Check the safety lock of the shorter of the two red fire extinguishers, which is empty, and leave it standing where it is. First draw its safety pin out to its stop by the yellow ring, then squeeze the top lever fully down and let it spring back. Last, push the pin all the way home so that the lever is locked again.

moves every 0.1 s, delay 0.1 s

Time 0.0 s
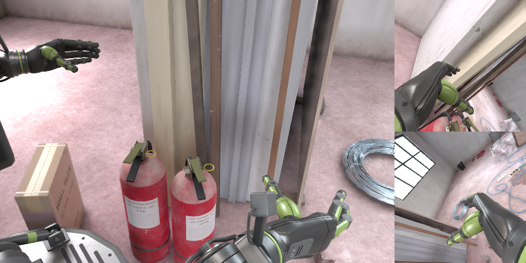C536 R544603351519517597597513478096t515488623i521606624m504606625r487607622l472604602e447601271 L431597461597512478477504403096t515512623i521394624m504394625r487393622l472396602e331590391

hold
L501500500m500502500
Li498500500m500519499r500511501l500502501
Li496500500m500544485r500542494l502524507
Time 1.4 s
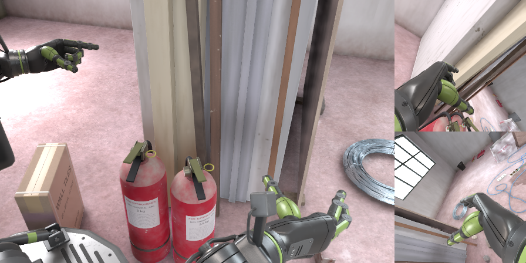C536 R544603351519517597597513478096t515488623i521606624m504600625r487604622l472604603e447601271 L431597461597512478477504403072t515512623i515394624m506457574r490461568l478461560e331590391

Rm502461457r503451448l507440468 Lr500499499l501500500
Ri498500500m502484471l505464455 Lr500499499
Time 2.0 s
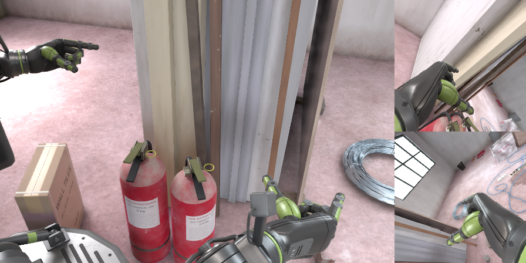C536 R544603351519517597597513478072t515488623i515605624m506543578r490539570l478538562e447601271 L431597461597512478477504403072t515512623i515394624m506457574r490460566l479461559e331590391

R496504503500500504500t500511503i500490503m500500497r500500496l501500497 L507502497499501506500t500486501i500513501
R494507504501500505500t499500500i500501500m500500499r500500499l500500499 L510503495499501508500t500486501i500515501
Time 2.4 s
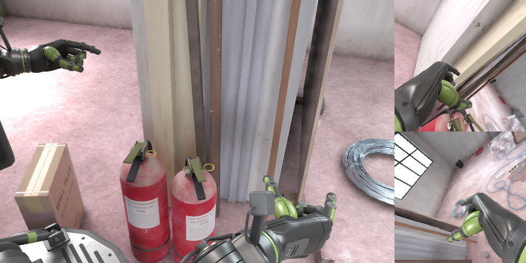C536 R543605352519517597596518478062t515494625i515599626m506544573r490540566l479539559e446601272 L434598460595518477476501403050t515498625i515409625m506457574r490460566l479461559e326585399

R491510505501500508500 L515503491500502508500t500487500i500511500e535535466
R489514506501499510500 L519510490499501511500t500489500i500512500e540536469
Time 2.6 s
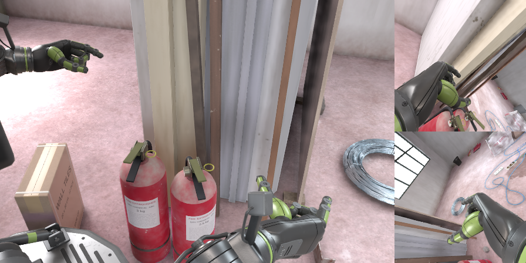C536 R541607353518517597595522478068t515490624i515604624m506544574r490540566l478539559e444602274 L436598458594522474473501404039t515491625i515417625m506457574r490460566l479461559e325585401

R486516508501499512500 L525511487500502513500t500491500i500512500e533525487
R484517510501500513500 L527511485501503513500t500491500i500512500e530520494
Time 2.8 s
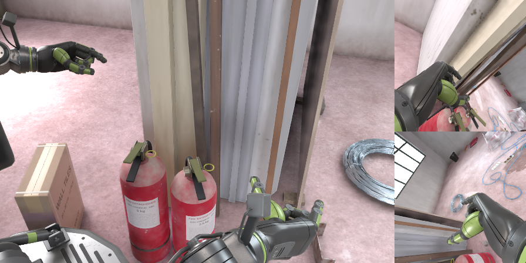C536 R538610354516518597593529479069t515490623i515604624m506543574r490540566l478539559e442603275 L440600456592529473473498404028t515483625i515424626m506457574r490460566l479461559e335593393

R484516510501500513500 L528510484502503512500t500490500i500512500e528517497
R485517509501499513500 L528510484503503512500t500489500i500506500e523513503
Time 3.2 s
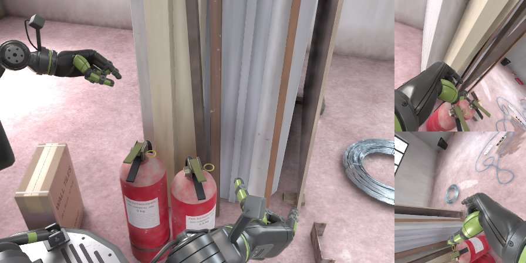C536 R531617358512519597586547480069t515490623i515604624m506543574r490540566l478539559e438604280 L452606448584546471469495405009t515471625i516438626m506457574r490460566l479461559e346601392

R484517509501500513500e499499498 L528509483504500514500t500498499i500502499m500499500r500500499l500501500e523510512
R485518509501499513500e501499497 L528509483504499514500t501488497i502510497m500500499r500500498l500500499e525510515
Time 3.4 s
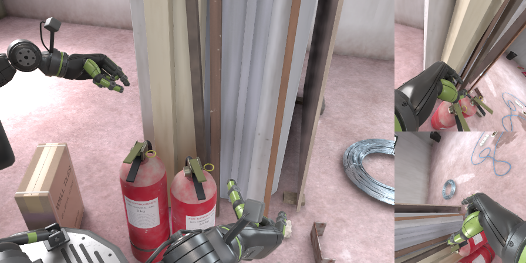C536 R528621360511518598581556481069t515490623i515604624m506543574r490540566l478539559e437604279 L457608445579554471469494405004t515468624i516442624m506457574r490460566l479461559e351603394

R485518509501499514500e502499496 L528510484503499514500t502479492i503517492m500500497r500500497l500500497e527509517
R484517509501500514500e500500499 L528510484503499514500t502475489i504522489l501500497e530508520
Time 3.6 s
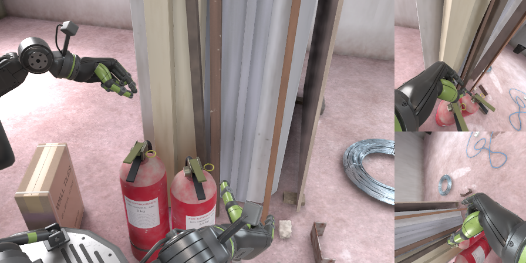C536 R524625362509518598575563482069t515490623i515604624m506543574r490540566l478539559e437604279 L463611441573562473470494405000t516464623i517445623m506456574r490460565l479461559e357605397

R484517509502500513500e497501504 L528510484504499514500t499507502i498493502m500500502r500500502l500500502e533507522
R485517509502499513500e498502504 L528510484504499514500t500506502i498494502m500500501r500499501l500500501e537505523
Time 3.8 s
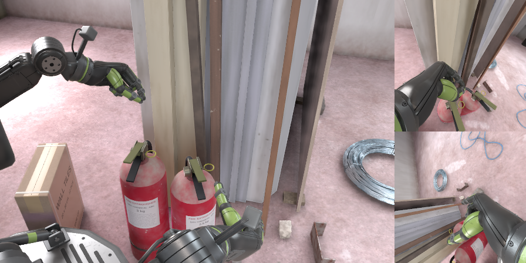C536 R521628364507518598568571482069t515490623i515604624m506543574r490540566l478539559e437603279 L469613437567570475472492404000t516458621i519449622m506456571r490460563l479461557e363607401

R484517510501499513500e504500499 L528511484503499515500t500508502i498491503m500500502r500500502l500500502e540503524
R485517510501500513500e507499496 L529511484503499515500m500500501r500500501e543500524
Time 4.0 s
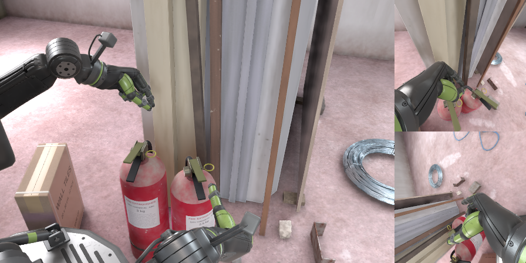C536 R517632366505517598561578484069t515490623i515604624m506543574r490540566l478539559e437604280 L475616434560577478473493404000t515462623i517445624m506456573r490460565l479461558e371608406

R486517510501500513500e504501500 L529511485504499515500t500502501e545497523
R486517511502499513500e502503506 L528512485504498515500r500500501e547494521
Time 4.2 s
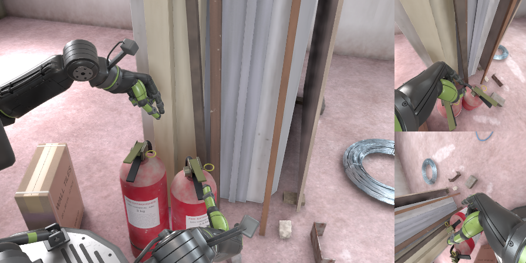C536 R514636368503516599553583485069t515490623i515604624m506544574r490540566l478539559e438604279 L481618430551584480475492403002t515466623i516441625m506456574r490460565l479461559e380608411

R486516513502499513500e503503507 L528514486504498515500e548492514
R486516514501499513500e509502503 L528514486505498514500e547491501
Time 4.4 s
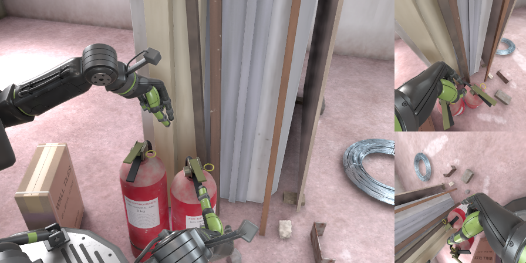C536 R511640370501515599545588486069t515490623i515604624m506543574r490540566l478539559e438604280 L486621427541589483478492403003t515467624i516440625m506456574r490460566l479461559e390607416

R487517514501499513500e512502502 L528515487505498514500e546491491
R489517515501500513500e510503507 L528517488504498514500e544490488
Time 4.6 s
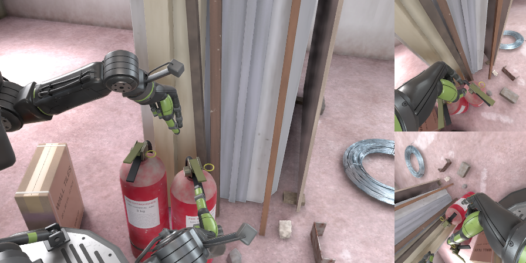C536 R507643373500514599536592487069t515490623i515604624m506544574r490540566l478539559e440605281 L492625424532594487480494402003t515466624i516440625m506456574r490460566l479461559e400605416

R490516518501500513500 L526520491504498513500e541486496
R492514522501499513500e514505514 L521523496505498512500e536483506
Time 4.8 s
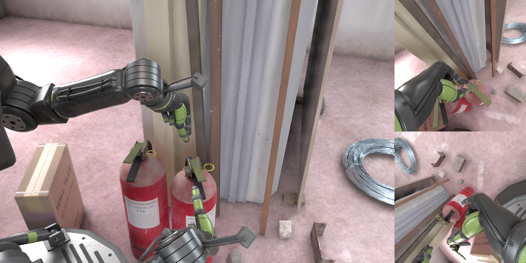C536 R505647376498513599527596488069t515490623i515604624m506544574r490540566l478539559e442605282 L498629421522597491482495402003t515466624i516440625m506456574r490460566l479461559e410603414

R494514524501499512500e521504512 L515525502505497511500e530482509
R497512524501500511500e519504515 L511524505503497509500e525484507
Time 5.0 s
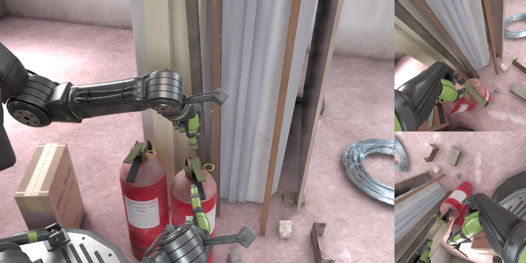C536 R503650381497511599517598490069t515490623i515604624m506544574r490540566l478539559e445607285 L502634420513599495484497401003t515466624i516440625m506456574r490460566l479461559e418599415

R499509523501500509500e514504518 L508521506502498507500e519487504
R499506518501500507500e512503514 L505516506502499505500e514490502
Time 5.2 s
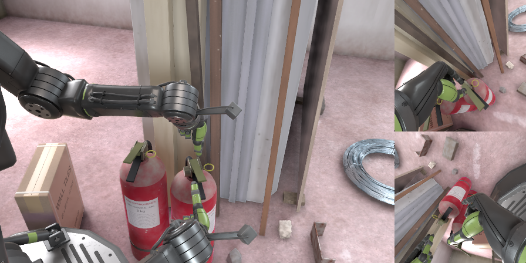C536 R502653386496510599509599491069t515490623i515604624m506544574r490540566l478539559e449607288 L505639421506600498486499401003t515466624i516440625m506456574r490460566l479461559e424596416

R499504512500499505500e510501508 L503510504501500503500e509493501
R499502505e506500503 L501504502500500502500
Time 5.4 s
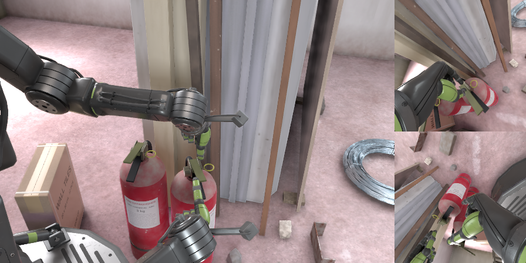C536 R502654391496508600504600492069t515490623i515604624m506544574r490540566l478539559e451608292 L506643422501600500487500401003t515466624i516440625m506456574r490460566l479461559e427593417

R499500502500500500500
hold
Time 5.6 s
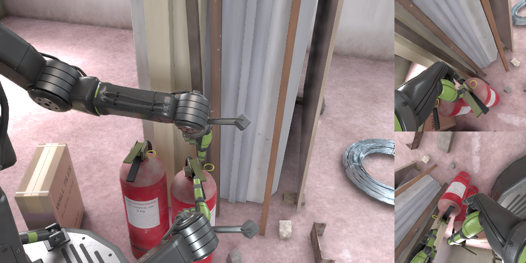C536 R502655392495509599502600491069t515490623i515604624m506543574r490540566l478539559e453608293 L506644423500600500487500401003t515466624i516440625m506456574r490460566l479461559e428593417

hold
hold
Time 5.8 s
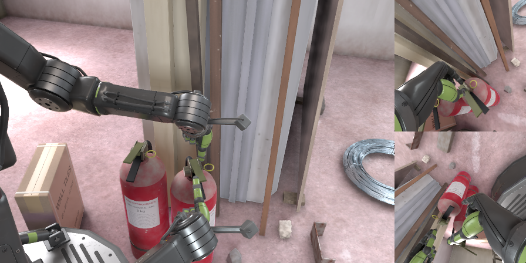C536 R502655392495508600502600492069t515490623i515604624m506544574r490540566l478539559e453608293 L506644423500600500487500401003t515466624i516440625m506456574r490460566l479461559e428593417

R500499500
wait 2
L504507500e505496501
L508515499e510492501
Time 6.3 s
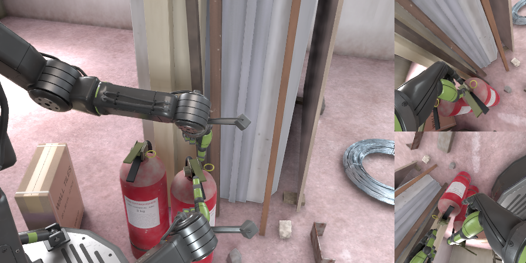C536 R502655392495508600502600492069t515490623i515604624m506543574r490540566l478539559e453608293 L506644423500600500487500401003t515466624i516440625m506456574r490460566l479461559e428593417

L509520498e512491498
L508521498500501499500e512492496
